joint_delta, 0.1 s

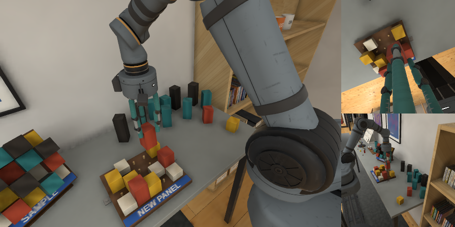R joints -64 57 28 98 -18 64 -26, 500 187 186, 0 -1 -100, 29 -96 1, 51. Torso joints 832. Base. Camera 89 398 557, 65 -50 -57, -63 -77 -5

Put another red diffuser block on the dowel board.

R476475514483508503568481 B500500500
